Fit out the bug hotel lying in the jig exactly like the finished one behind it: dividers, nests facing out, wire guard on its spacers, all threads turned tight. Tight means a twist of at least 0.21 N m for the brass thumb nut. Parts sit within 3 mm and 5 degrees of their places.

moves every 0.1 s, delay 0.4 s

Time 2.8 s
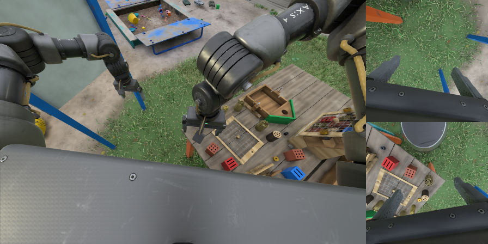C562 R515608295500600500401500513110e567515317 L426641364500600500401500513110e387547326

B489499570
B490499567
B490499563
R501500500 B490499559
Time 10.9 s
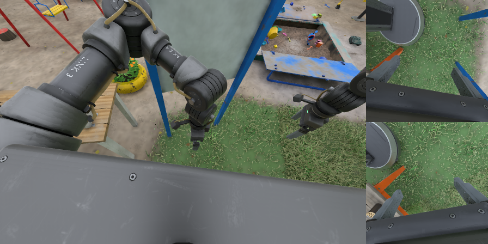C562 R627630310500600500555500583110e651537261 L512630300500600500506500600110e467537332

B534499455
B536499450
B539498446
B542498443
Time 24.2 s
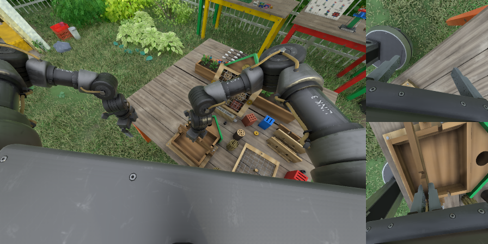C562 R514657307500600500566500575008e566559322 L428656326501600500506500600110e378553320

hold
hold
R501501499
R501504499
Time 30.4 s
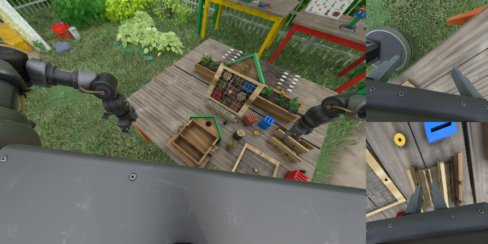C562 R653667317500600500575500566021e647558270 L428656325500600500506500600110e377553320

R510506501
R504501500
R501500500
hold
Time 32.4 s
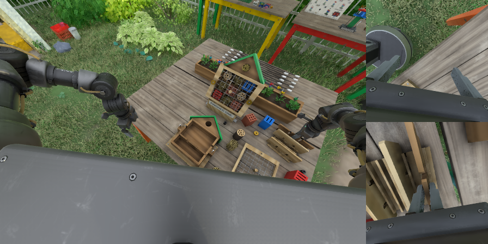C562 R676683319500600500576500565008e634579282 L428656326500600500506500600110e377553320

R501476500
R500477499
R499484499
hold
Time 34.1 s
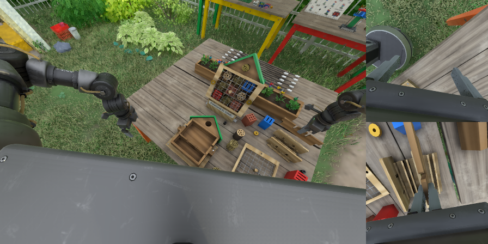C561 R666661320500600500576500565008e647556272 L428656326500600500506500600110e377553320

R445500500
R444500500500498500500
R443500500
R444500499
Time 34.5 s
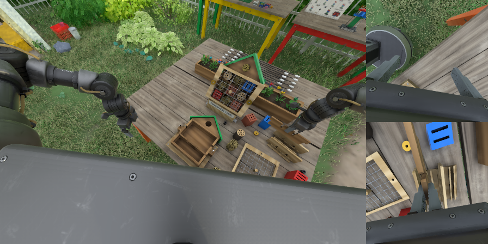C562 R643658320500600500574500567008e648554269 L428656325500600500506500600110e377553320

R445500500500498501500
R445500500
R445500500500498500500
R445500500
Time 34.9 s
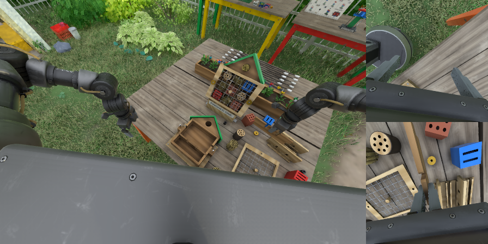C562 R621658320501600500572499569008e645555275 L428656326500600500506500600110e377553320

R445500500500498500500e470504533
R444500500
R445499500499498501500
R445499499
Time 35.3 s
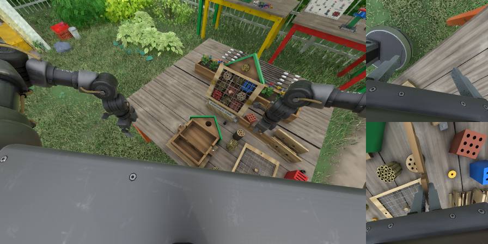C562 R598658320500600500571500571008e637558286 L428656326500600500506500600110e377553320

R445500499500499500500
R445500500500498500500
R444500500
R445501500500498500500
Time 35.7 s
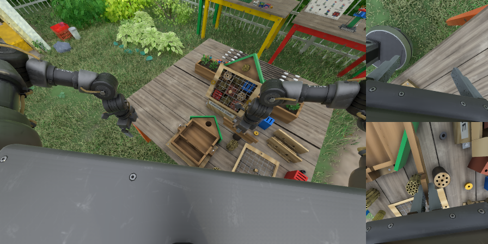C562 R575658320500600500569500572008e624560299 L428656325500600500506500600110e377553320

R445502499e445498523
R446505500501499500500e443496520
R448509500501498500500e448502514
R461514500e460510507
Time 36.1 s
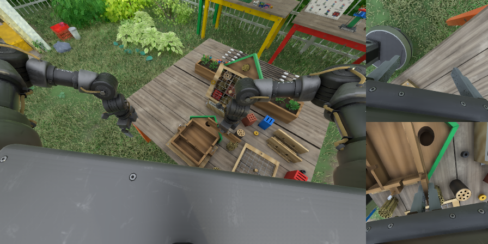C562 R552658320500600500568500574008e606564311 L428656325500600500506500600110e377553320

R476516500
R489511500
R497505500
hold
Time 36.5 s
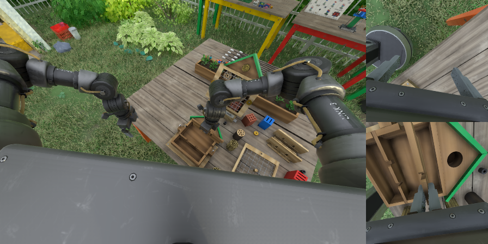C562 R527661320500600500566500576008e580565319 L428657325501600500506500600110e377554320

R500500499
hold
hold
hold
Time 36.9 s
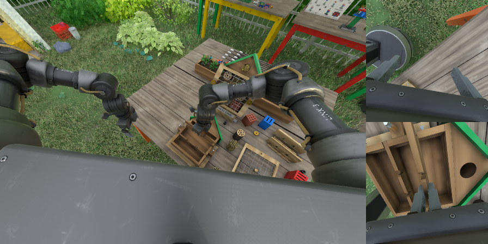C562 R523665320500600500566500576008e576568319 L428657325500600500506500600110e377553320

R500501500
R500503499
R500512499
R500521499
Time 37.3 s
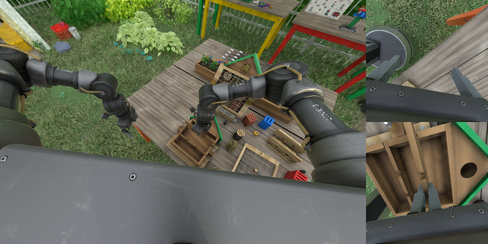C562 R523665320500600500566500576008e576568319 L428657325501600500506500600110e377553320

R500524500
R500521500
R500514500
R500507499
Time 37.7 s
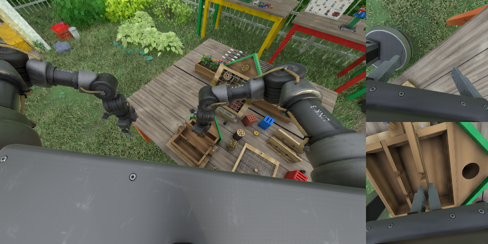C562 R523670320500600500565500576008e575571319 L428657326500600500506500600110e377553320

R499502499
R498500498
R498500497
hold
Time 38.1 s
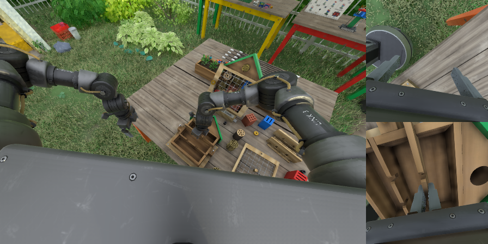C562 R523676320500600500565500576008e575576317 L428657325500600500506500600110e377553320

R498500497
R498501497
R498507498
R499513499
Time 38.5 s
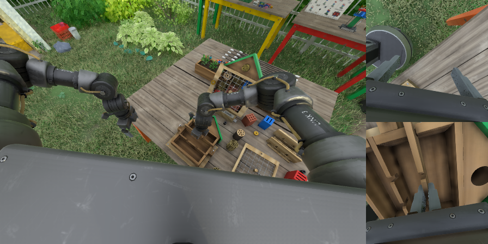C562 R522677319501600501565499576008e574576317 L428657325500600500506500600110e377553319

R500514500
R500511500
R500506500
hold
hold
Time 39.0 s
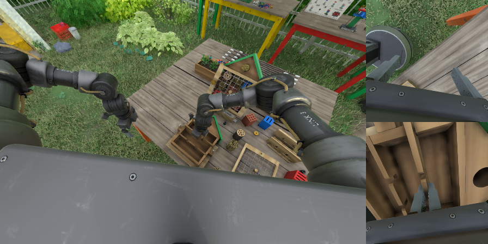C562 R522680319501600500565499576008e574579316 L428657325500600500506500600110e377553320

R500500499500500500518
hold
hold
hold
hold
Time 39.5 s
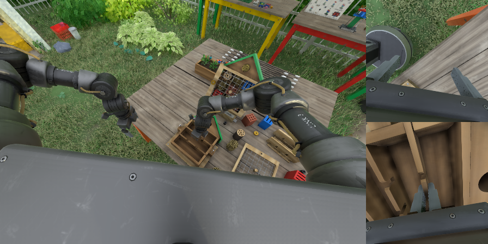C562 R522682319500600500565499576008e573580316 L428657325500600500506500600110e377553320

hold
R500497500
R500484500
R501468500500500500506
R506457500500501500500
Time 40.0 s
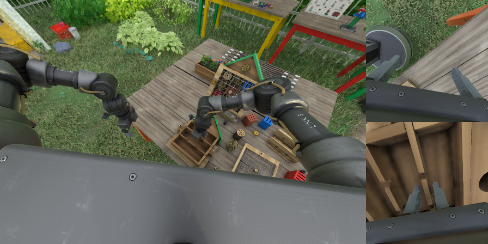C562 R522682319500600500565500576026e574580316 L428657326500600500506500600110e377553320

R513455499
R527466496500502500500
R541481493
R551493492499502500500e548489489
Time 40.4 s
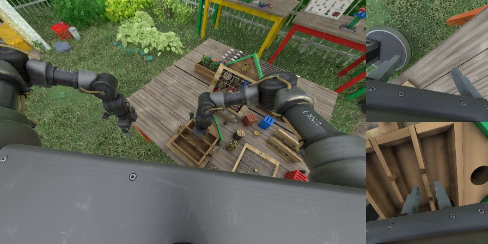C562 R523674319500600501565500576032e575576317 L428657325500600500506500600110e377553320

R554500492499502500500e549492485
R555503491
R554504491500502500500
R554503491
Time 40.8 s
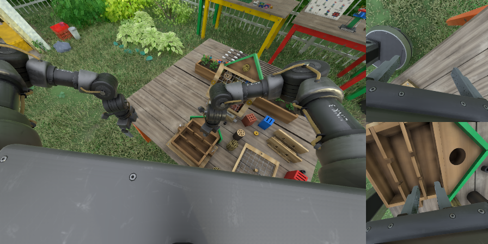C562 R535661317500600501567499574032e587566318 L428657325501600500506500600110e377553320

R555503491500502500500
R555503491500502500500
R555504491
R554504491500502500500e538493465
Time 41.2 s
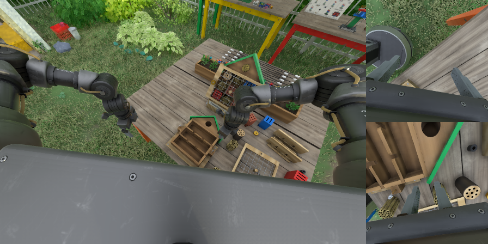C562 R558663314500600500569500572032e608563310 L428657325501600500506500600110e377554320

R554503491
R554502492500502500500
R553503492499502500500
R554503491500502499500
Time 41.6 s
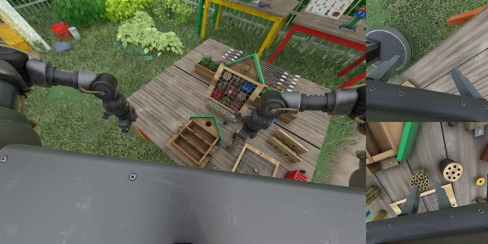C562 R580664310500600500571500571032e627562296 L428657326500600500506500600110e377553320

R554503491500502499500
R555503491500502500500
R554503492500502500500e516494468
R554503492e513492472
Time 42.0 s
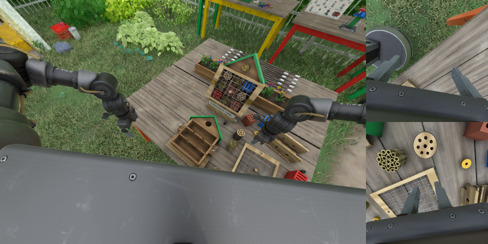C562 R602665307500600500573500568032e641559280 L428656326501600500506500600110e377553320

R553503492500502500500
R554504491
R552505492500502500500
R541509494e503507488
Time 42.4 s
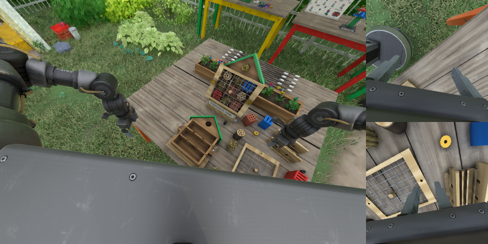C562 R625666303500600500575500566032e650557265 L428656326501600500506500600110e377553320

R528512496500501499500
R514509497
R504503500
L499500500
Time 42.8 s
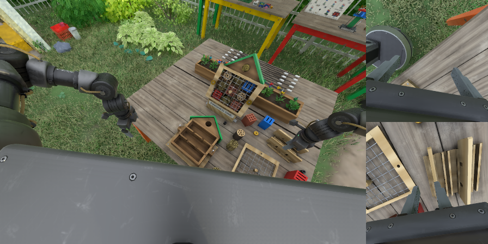C562 R647668300499600500576501565032e653556256 L428657326500600500506500600110e377554320

hold
hold
R500513500
R500525500
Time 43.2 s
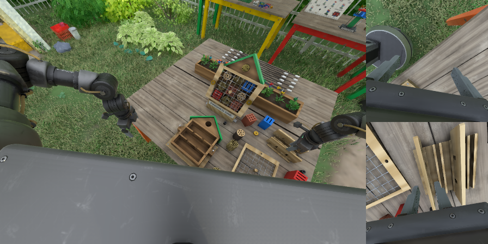C562 R652672299500600500577500564032e653559255 L428657325500600500506500600110e377554320

R500529500
R501524501
R500514500
R500505500
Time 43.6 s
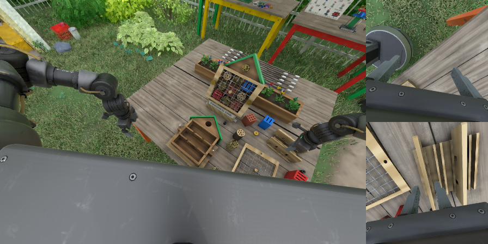C561 R652675299500600500577500564032e653560256 L428657326500600500506500600110e377554320

hold
R499500500501500500468
hold
hold
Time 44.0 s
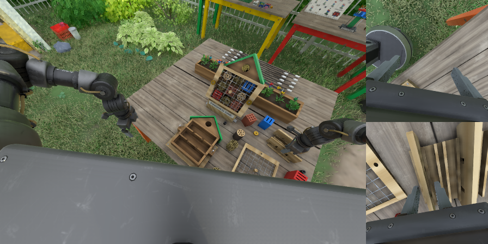C562 R652683299500600499577500564032e650566259 L428657325500600500506500600110e377554319

R500499500
hold
hold
R500498500
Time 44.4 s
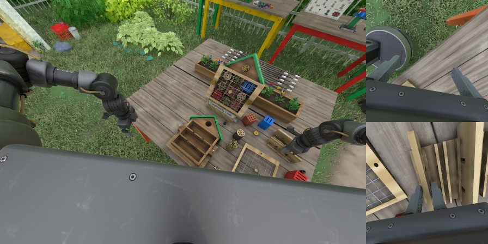C562 R652683299500600500577500564008e651566259 L428657326500600500506500600110e377554320

R500490500
R500481500
R501477499
R500478500
R500485500
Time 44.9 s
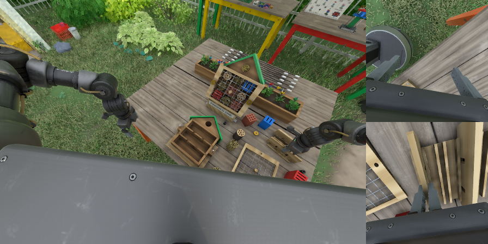C562 R652683299500600500577500564008e651566259 L428657325500600500506500600110e377554320

hold
R500498500
hold
R500500500
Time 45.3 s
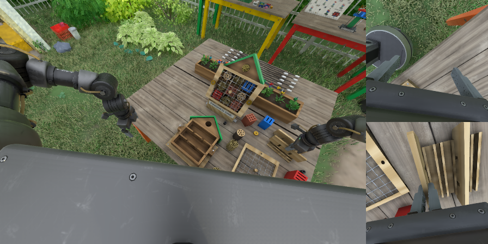C562 R652675299500600501577499564008e653561255 L428657326500600500506500600110e377554320

hold
hold
R492486502500504500500
R482474504500509500500
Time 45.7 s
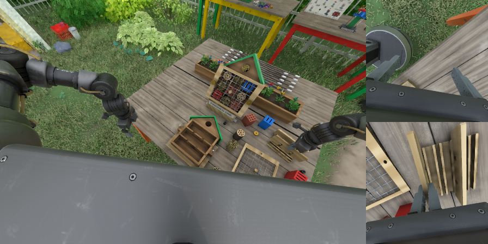C562 R652673299500600500577500564008e653560255 L428657326500600500506500600110e377554320

R467473508500513500500
R454480511499514500500
R447487513499514500500e493497523
R446493513500515500500
R446496513500515501500
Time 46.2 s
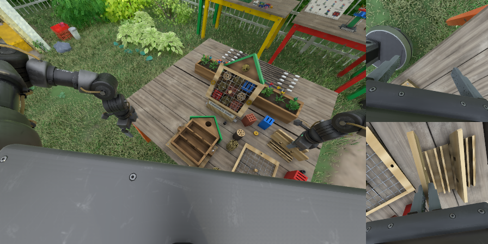C561 R645666301500600501583499555008e654557254 L428657326500600500506500600110e377554320

R446498512500515501500
R445498512500515500500
R445498513500515500500
R445498513500515501500e474506540
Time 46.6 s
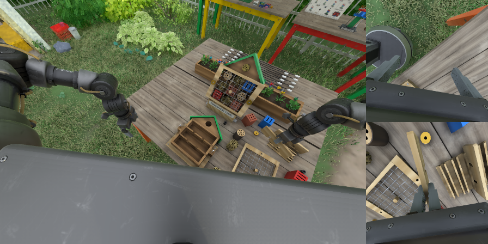C562 R623661306500600500593499537008e650557264 L428656325500600500506500600110e377553319

R445498513500515501500
R447498513500515500500
R446498513500515500500
R445498513500515500500
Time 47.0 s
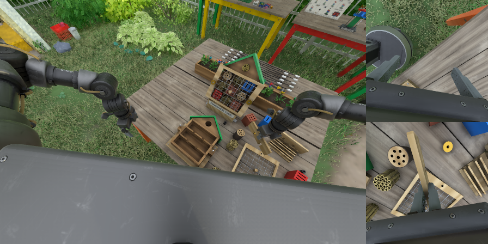C562 R600661311500600500599500516008e642560279 L428656326500600500506500600110e377553320

R445498512500515500500
R445498511500515500500e456504535
R446498510500515500500e453502533
R446498509500515500500e452496531
